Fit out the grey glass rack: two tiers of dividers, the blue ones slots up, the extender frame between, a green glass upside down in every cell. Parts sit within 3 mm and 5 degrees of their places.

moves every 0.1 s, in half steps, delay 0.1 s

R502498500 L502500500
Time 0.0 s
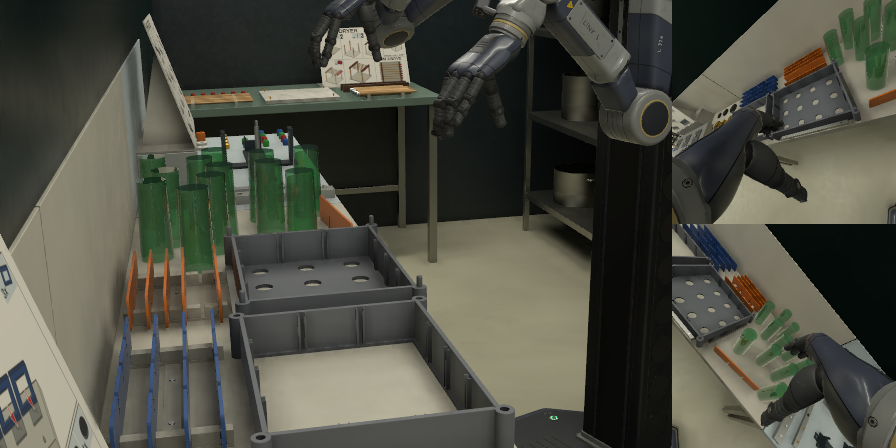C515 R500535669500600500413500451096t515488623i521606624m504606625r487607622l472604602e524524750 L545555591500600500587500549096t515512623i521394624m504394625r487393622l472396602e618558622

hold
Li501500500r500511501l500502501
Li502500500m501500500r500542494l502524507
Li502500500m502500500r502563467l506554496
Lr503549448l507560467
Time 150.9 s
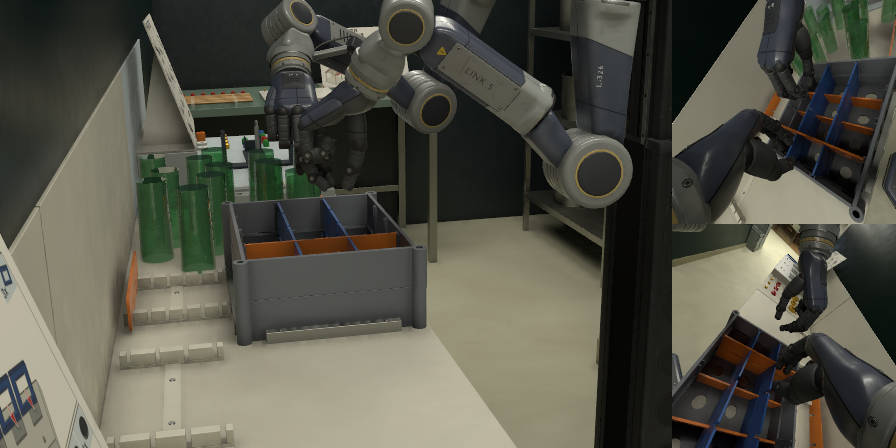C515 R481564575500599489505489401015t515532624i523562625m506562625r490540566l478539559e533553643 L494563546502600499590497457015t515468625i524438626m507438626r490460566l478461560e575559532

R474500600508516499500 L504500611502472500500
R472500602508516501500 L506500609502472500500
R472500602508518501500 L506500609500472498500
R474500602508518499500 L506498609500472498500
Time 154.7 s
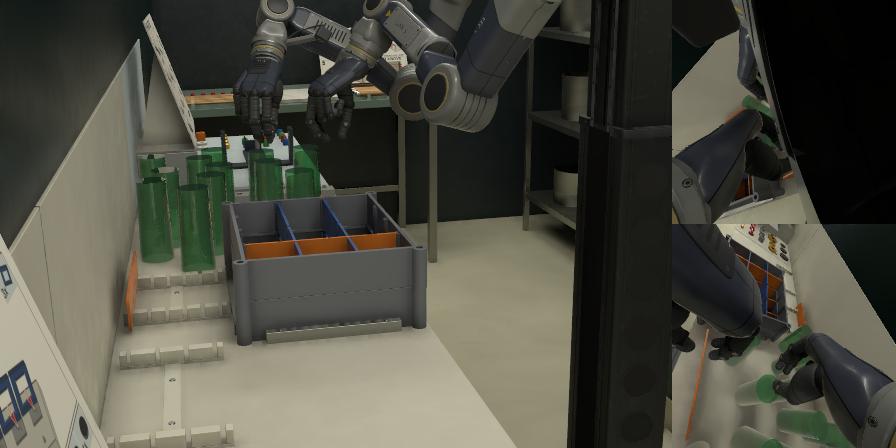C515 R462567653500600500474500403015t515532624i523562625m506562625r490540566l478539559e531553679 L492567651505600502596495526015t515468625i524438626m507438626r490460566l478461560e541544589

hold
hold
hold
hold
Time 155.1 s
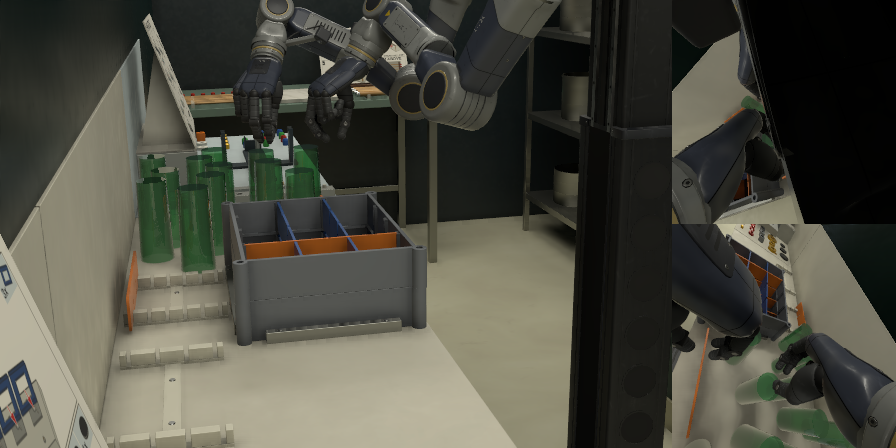C515 R462567655500600500474500403015t515532624i523562625m506562625r490540566l478539559e531553679 L491567653505600501596495526015t515468625i524438626m507438626r490460566l478461560e541543590

hold
L502522498
L502548500
L502570500
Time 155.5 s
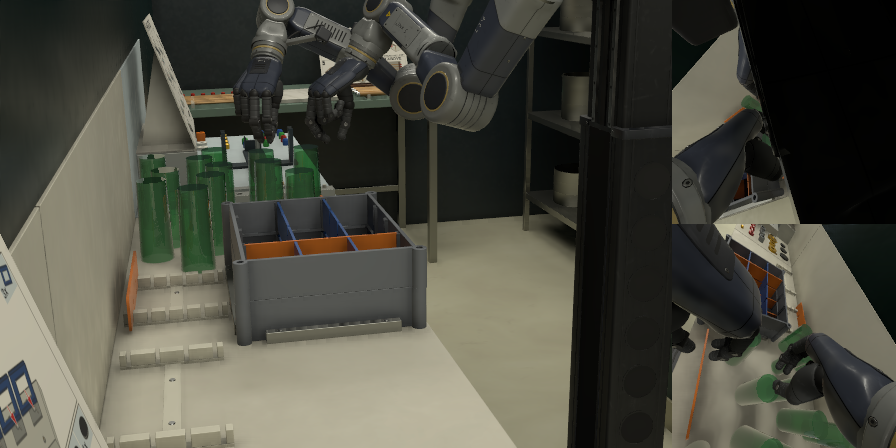C515 R462567654500600500474500403015t515532624i523562625m506562625r490540566l478539559e531553679 L492569652505600501596495526015t515468625i524438626m507438626r490460566l478461560e541544589

L502580500
L502584498
L504582497
L504564497
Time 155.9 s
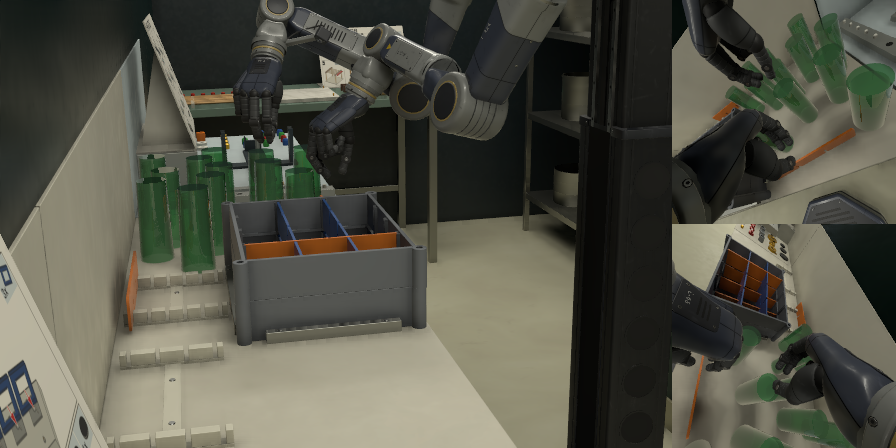C515 R462567654500600500474500403015t515532624i523562625m506562625r490540566l478539559e531553679 L491586652505600501596495526015t515468625i524438626m507438626r490460566l478461560e545547586

L502544498
L502520500
hold
L502498498
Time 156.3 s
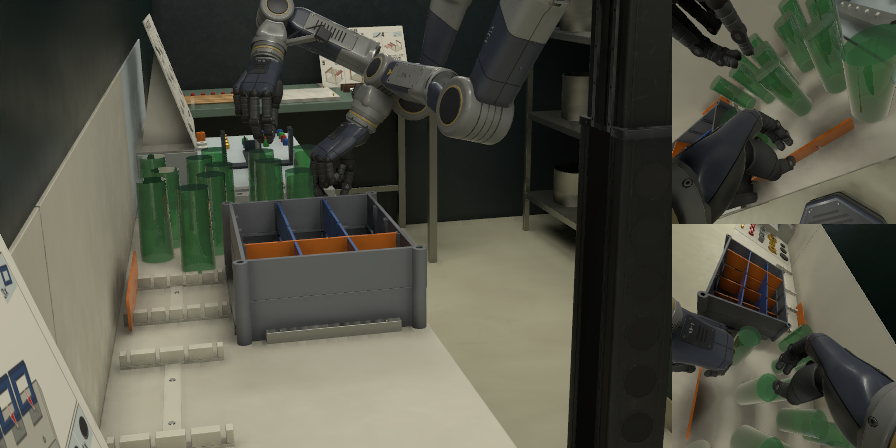C515 R462567654500600500474500403015t515532624i523562625m506562625r490540566l478539559e531553679 L491596652505600501596495526015t515468625i524438626m507438626r490460566l478461560e546548585

hold
L502500498500498502500
L504502499499498506500
L506506499496500513500
L506510501494500515500
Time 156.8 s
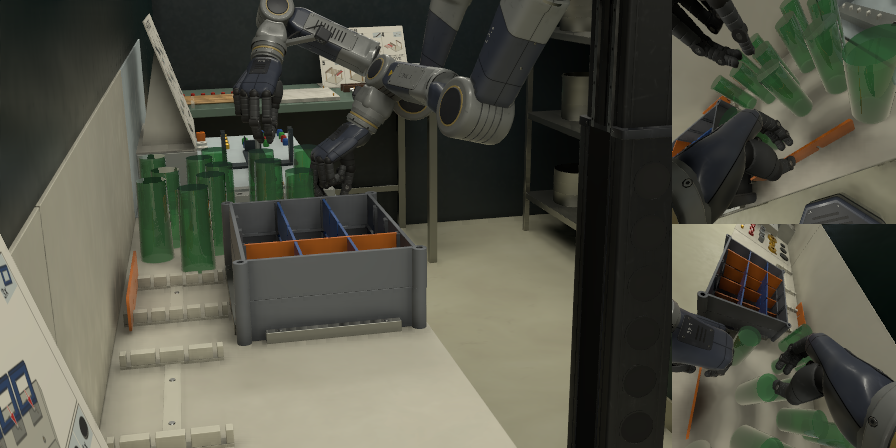C515 R462567654500600500474500403015t515532624i523562625m506562625r490540566l478539559e531553679 L491596652503600501596497527015t515468625i524438626m507438626r490460566l478461560e546549585

L504514501496500515500
L504518499498500512500
L504524497
L502526500
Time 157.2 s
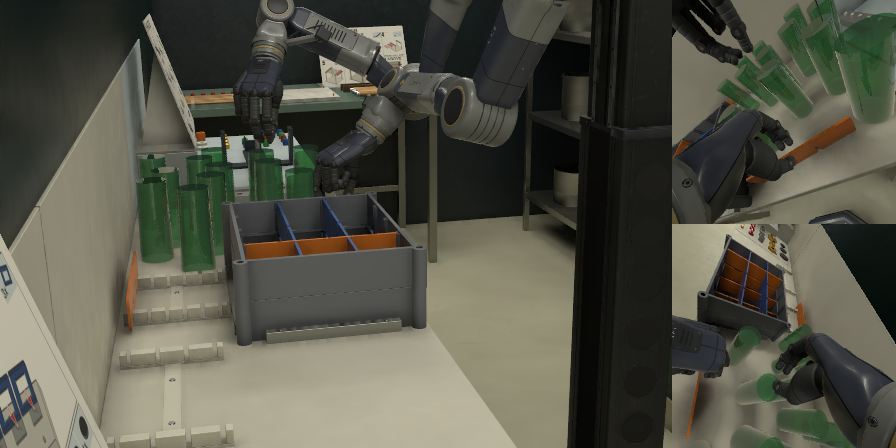C515 R462567654500600500474500403015t515532624i523562625m506562625r490540566l478539559e531553679 L492600652493600498596508527015t515468625i524438626m507438626r490460566l478461560e548549585

L502524500500500502500
hold
L502504498
hold
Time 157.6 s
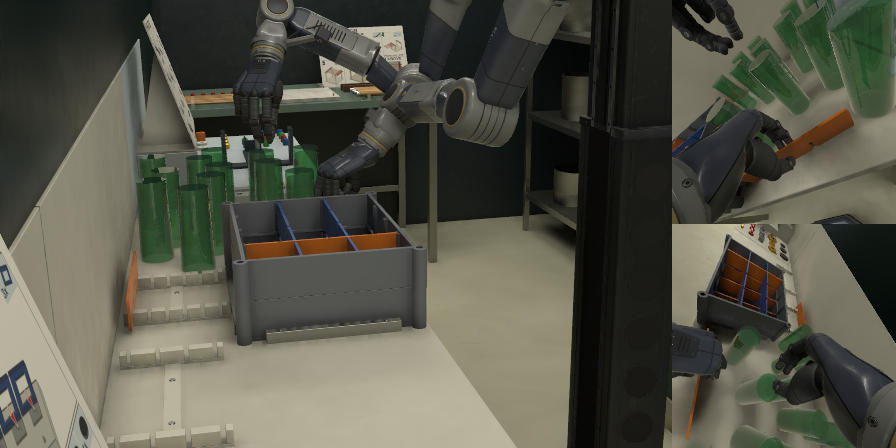C515 R462567654500600500474500403015t515532624i523562625m506562625r490540566l478539559e531553679 L492605652491600498596509527015t515468625i524438626m507438626r490460566l478461560e548549586

Lt500498499i500502499m500502499
Lt500493499i499504499m500504499r500500499l501500499
Lt500497500i500504500m500504500r500500501l501500500
Lt500497500i500503500m500504500r500500501
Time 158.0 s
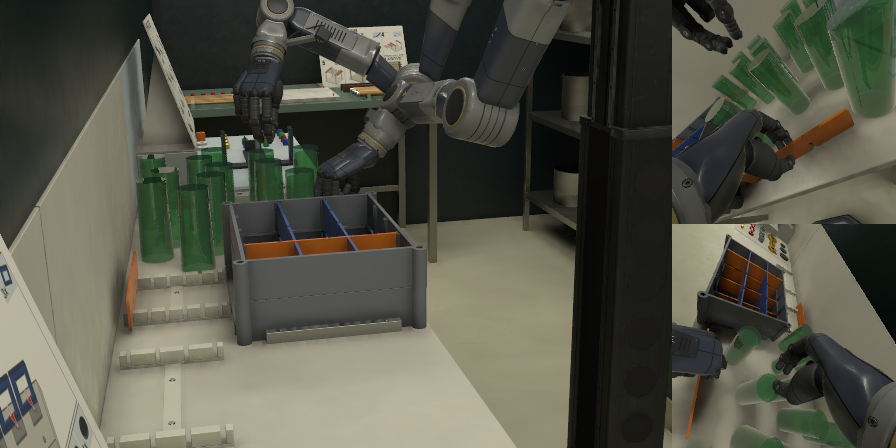C515 R462567654500600500474500403015t515532624i523562625m506562625r490540566l478539559e531553679 L492605652491600498596509527011t515465624i524440625m507440625r490460566l479461560e548549586

Lt500496499i500502499m500503499r500499500l500500499
Lt500499500i500501500m500501500r499500500l500499500
Lt500498501i500503501m500504501r499500500
Lt500498501
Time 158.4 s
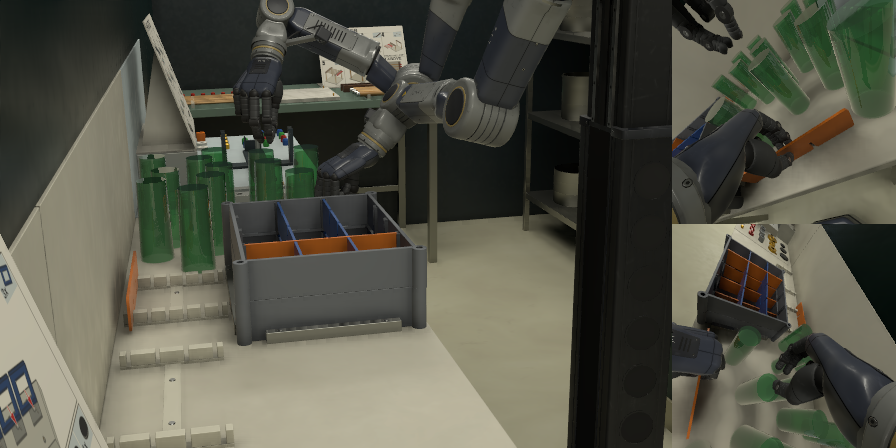C515 R462567654500600500474500403015t515532624i523562625m506562625r490540566l478539559e531553679 L492605652491600498596509527004t515462624i524443625m507443625r490460566l479461559e548549586

Lt500496500i500506500m500506500r501500500
Lt500495498i499503499m499503498
Lt501488495i499505497m499505496r500500497l500500498
Lt502481492i498507496m499507495
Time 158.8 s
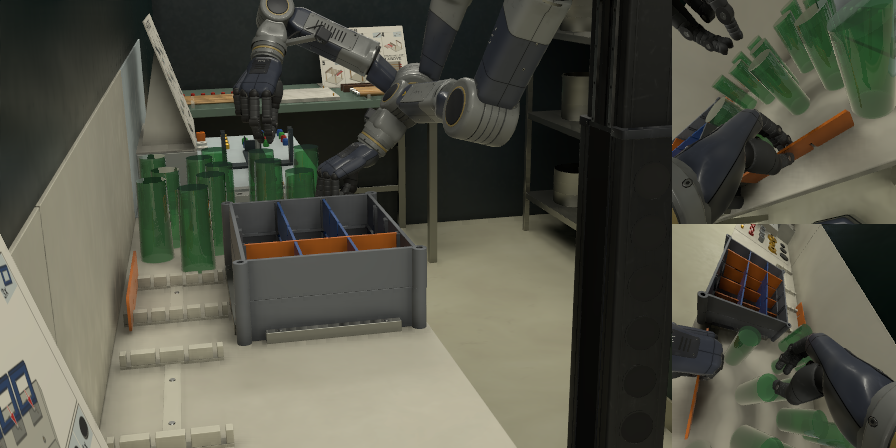C515 R462567654500600500474500403015t515532624i523562625m506562625r490540566l478539559e531553679 L492605652491600498596509527001t515462625i524447626m507447626r490460566l479460560e548549586

Lt502483493r500500497l501500497
Li498508497r500500497
Ll501499498
Lr500500497l500500498
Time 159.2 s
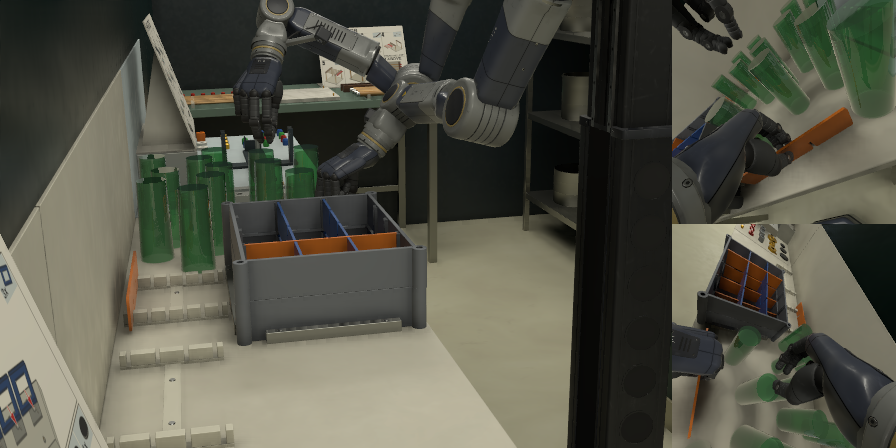C515 R462567654500600500474500403015t515532624i523562625m506562625r490540566l478539559e531553679 L492605652491600498596509527000t515460624i524446625m506446625r490460562l479460556e548549586

hold
L502486500r500499497l500500498
L502466500
L502448498r500499498l500499498
L504438497
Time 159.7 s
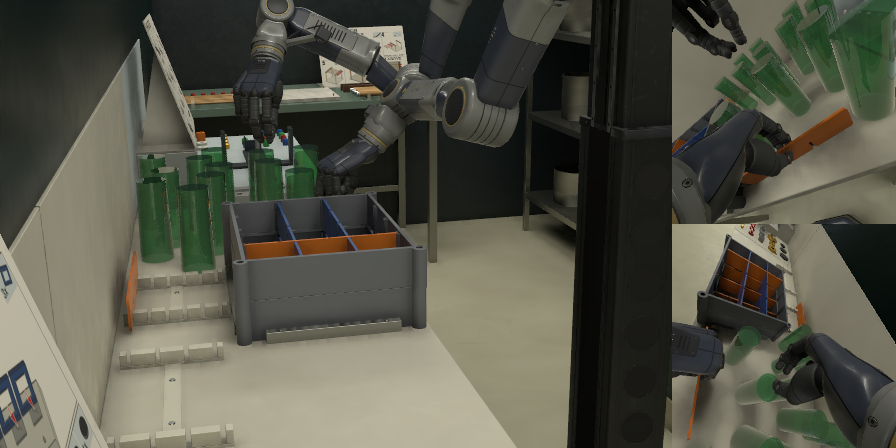C515 R462567654500600500474500403015t515532624i523562625m506562625r490540566l478539559e531553679 L492602652491600498596509527000t515460624i524446625m506446625r490459558l479460554e548549586

L504440497r500499498l500499498
L502452500
L502470500
Lr499499499
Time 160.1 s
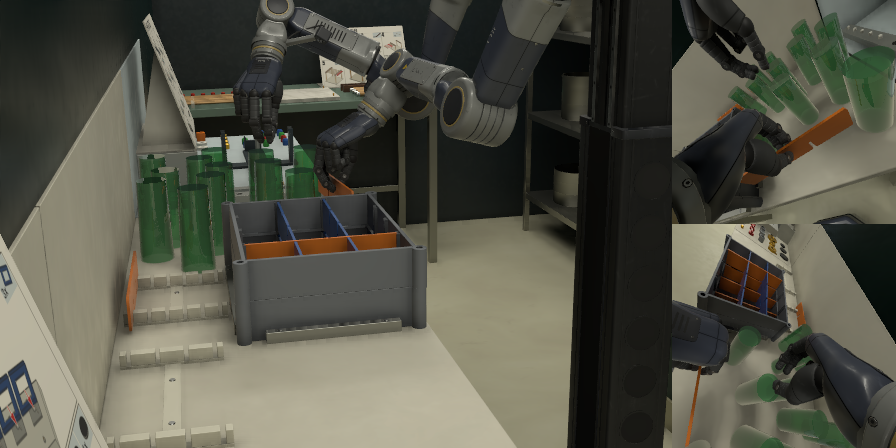C515 R462567654500600500474500403015t515532624i523562625m506562625r490540566l478539559e531553679 L492590652491600498596509527000t515460624i524446625m506446625r490458556l478459551e547549586

L502496498
hold
hold
L502476498
L502452498500502500500
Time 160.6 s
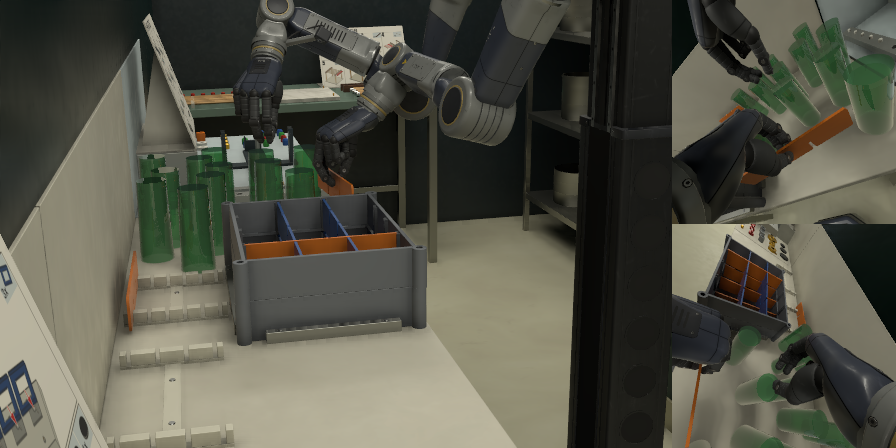C515 R462567654500600500474500403015t515532624i523562625m506562625r490540566l478539559e531553679 L492588652491600498596509527000t515460624i524446625m506446625r490457556l478458551e547549586

L502436489500506500500
L500432478500512500500
L500446462500522500500
L499468447498530500500
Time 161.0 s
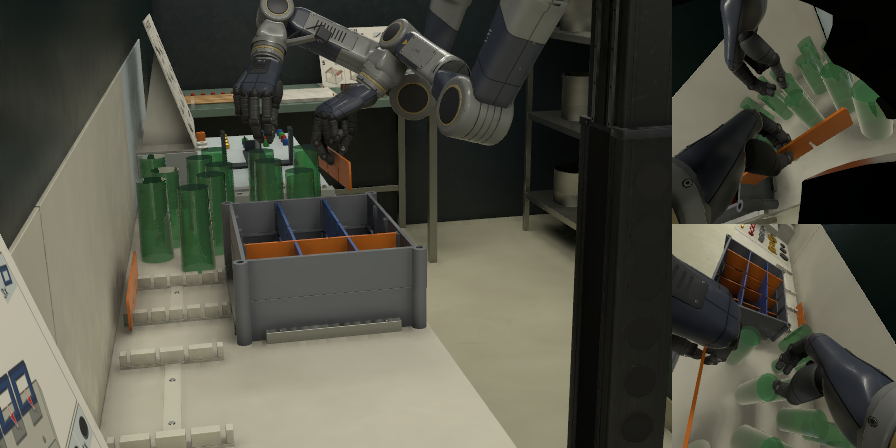C515 R462567654500600500474500403015t515532624i523562625m506562625r490540566l478539559e531553679 L491576650491600499597509522000t515460624i524446625m506446625r490457556l478458551e546549584

L498486439498534500500
L498494439500536500500
L498498439500536500500
L498500438500536502500
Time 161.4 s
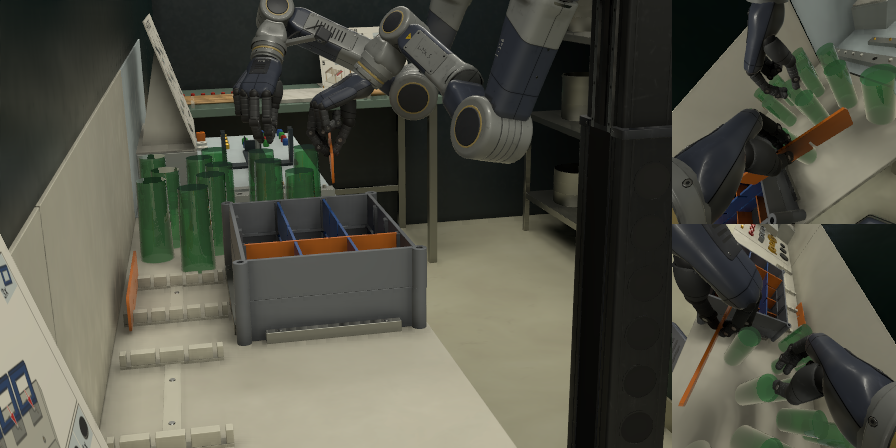C515 R462567654500600500474500403015t515532624i523562625m506562625r490540566l478539559e531553679 L490571638491600500600509498000t515460624i524446625m506446625r490457556l478458551e552554572

L496500438500536502500
L496498438500536500500
L498498438500536500500
L498500438500536502500
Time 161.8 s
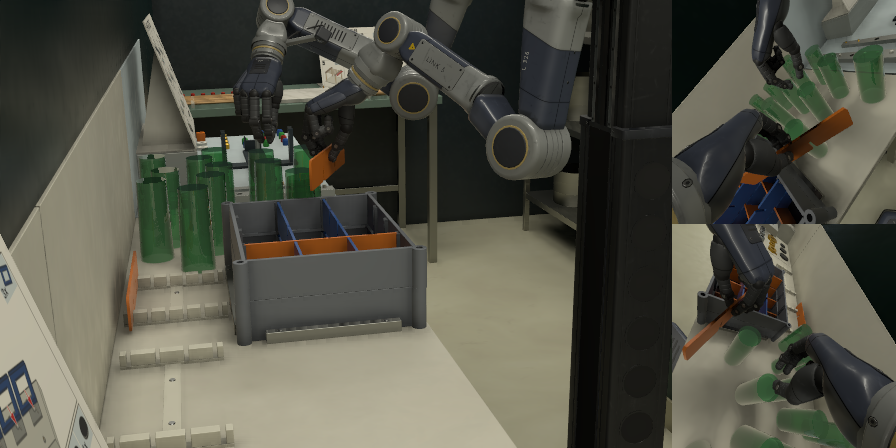C515 R462567654500600500474500403015t515532624i523562625m506562625r490540566l478539559e531553679 L489571625491600503595509471000t515460624i524446625m506446625r490457556l478458551e563558562

L498500438500536502500
L496498438500536502500
L496498438500536500500
L496500438500536500500
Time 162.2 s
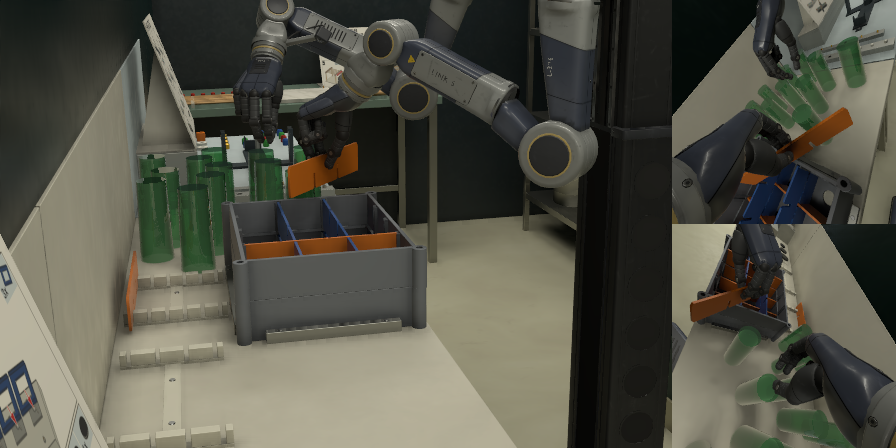C515 R462567654500600500474500403015t515532624i523562625m506562625r490540566l478539559e531553679 L488571612492599506584510447000t515460624i524446625m506446625r490457556l478458551e572559558

L498500438500538500500
L498500439500538500500
L496498440500538500500
L496498438500536500500
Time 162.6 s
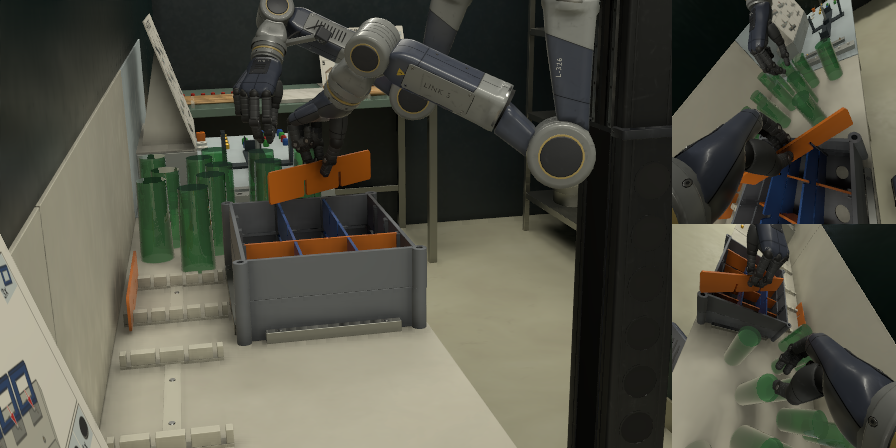C515 R462567654500600500474500403015t515532624i523562625m506562625r490540566l478539559e531553679 L487571599493599508566510426000t515460624i524446625m506446625r490457556l478458551e571559558

L496498438500536500500
L496500438500536500500
L496500440500536500500
L498498439500536500500t501484494i498509496
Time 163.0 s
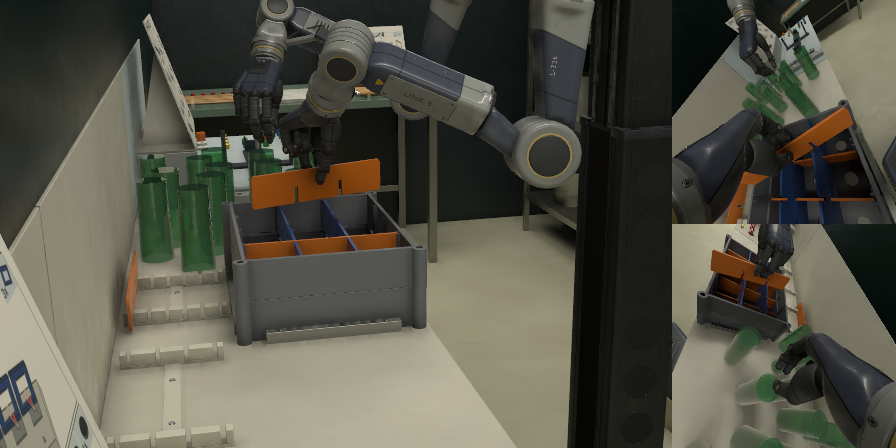C515 R462567654500600500474500403015t515532624i523562625m506562625r490540566l478539559e531553679 L486571585496599510544511411000t515460624i524446625m506446625r490457556l478458551e564558556

L497500446500534500500
L496502454500528500500
L499510470500518500500
L501518484500510500500
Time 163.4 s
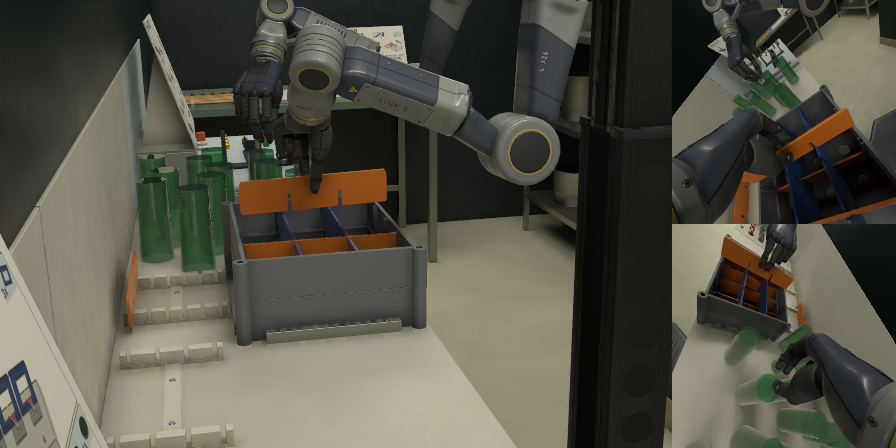C515 R462567654500600500474500403015t515532624i523562625m506562625r490540566l478539559e531553679 L485572574498599511520511403000t515460624i524447625m506446625r490457556l478458551e555556551

L503514493
hold
hold
hold
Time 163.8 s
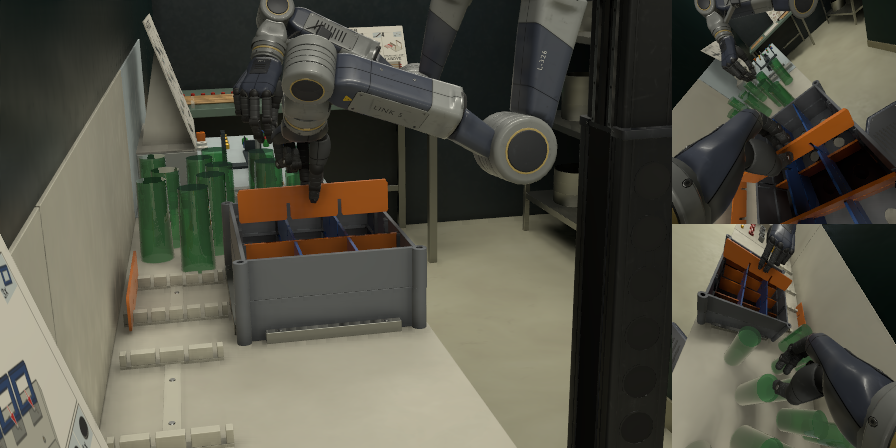C515 R462567654500600500474500403015t515532624i523562625m506562625r490540566l478539559e531553679 L484574571499599511516511402000t515460624i524447625m506446625r490457556l478458551e554556551

hold
hold
L502500502
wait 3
L500498500499500496500
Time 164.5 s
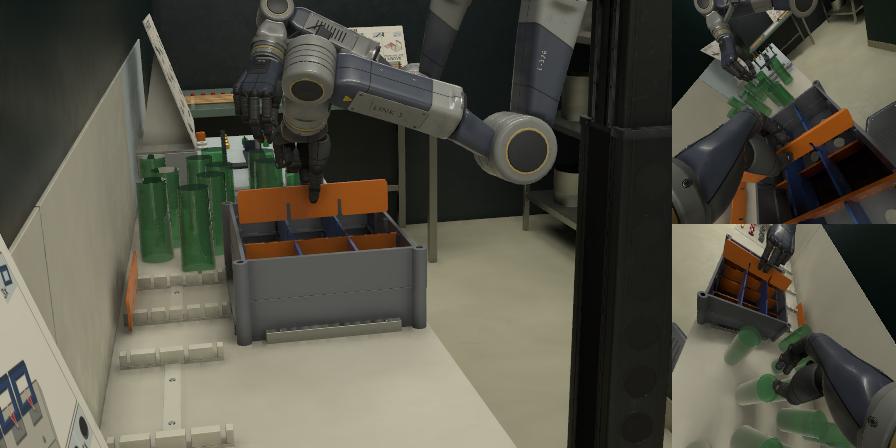C515 R462567654500600500474500403015t515532624i523562625m506562625r490540566l478539559e531553679 L484574572499599511516511402000t515460624i524447625m506446625r490457556l478458551e554556551

L498498500499498492500
L496502501499496492500
L500506500
L502508500
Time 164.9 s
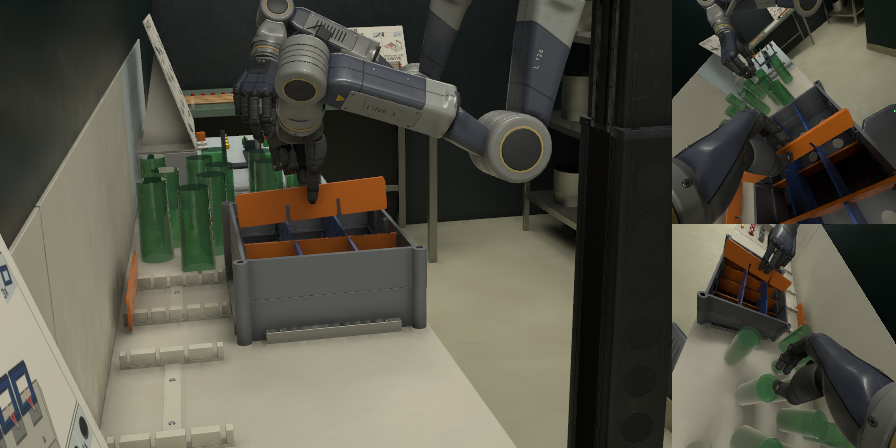C515 R462567654500600500474500403015t515532624i523562625m506562625r490540566l478539559e531553679 L484575572503599510518510402000t515460624i524447625m506446625r490457556l478458551e553555550

L502510500
L500508500
L500506500
L500504500501500504500
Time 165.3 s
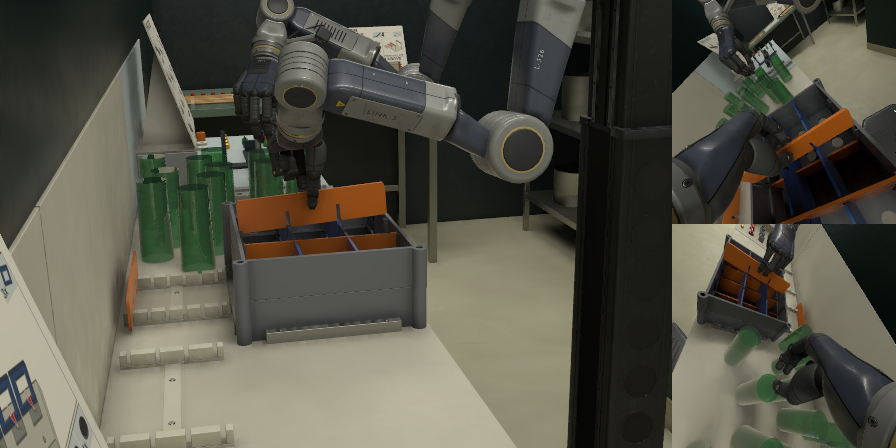C515 R462567654500600500474500403015t515532624i523562625m506562625r490540566l478539559e531553679 L484577572503599511518510402000t515460624i524447625m506446625r490457556l478458551e553555551

L504504499499500508500
L506504499497500509500
L506506499499500506500
L504510499501500504500
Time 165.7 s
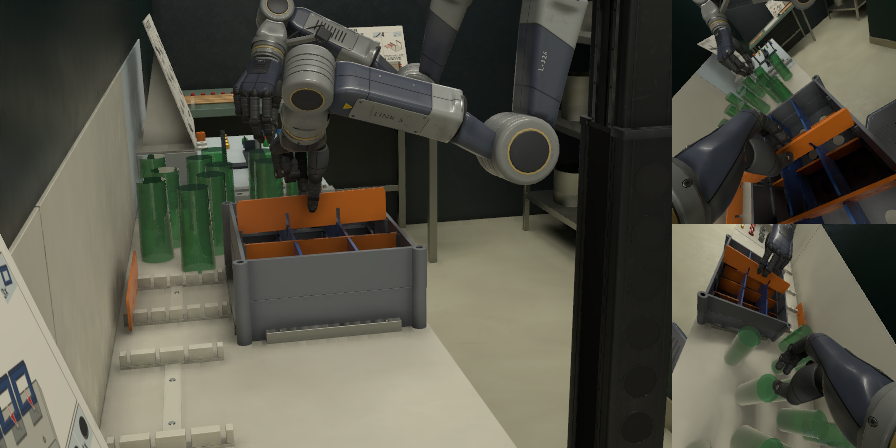C515 R462567654500600500474500403015t515532624i523562625m506562625r490540566l478539559e531553679 L484578572499600510518510402000t515460624i524447625m506446625r490457556l478458551e555556551

L504510499
L504508501
hold
hold
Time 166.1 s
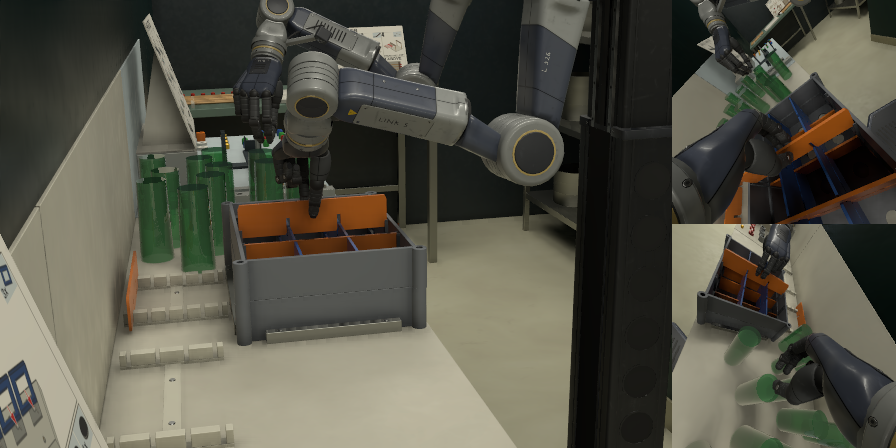C515 R462567654500600500474500403015t515532624i523562625m506562625r490540566l478539559e531553679 L484580572497599510518510402000t515460624i524447625m506446625r490457556l478458551e557557552

L502498500
hold
L502506500
L502522500
L502532500
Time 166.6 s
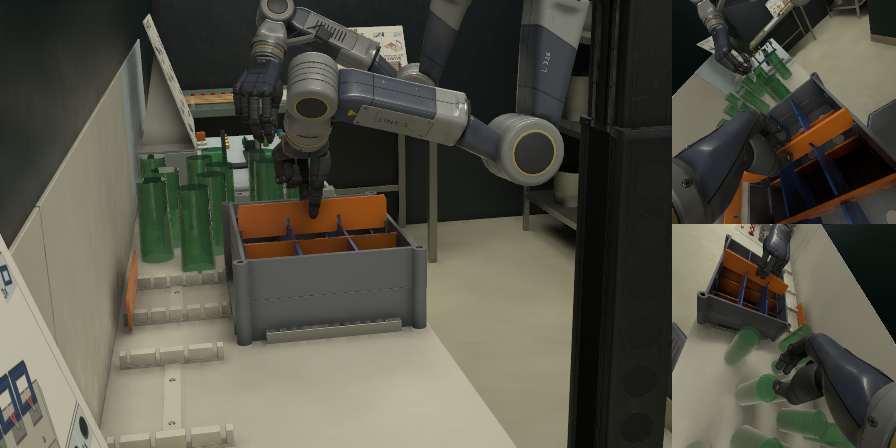C515 R462567654500600500474500403015t515532624i523562625m506562625r490540566l478539559e531553679 L484581572497599510518510402000t515460624i524447625m506446625r490457556l478458551e557557552

L502534500
L502530500
L502522500
L502512500
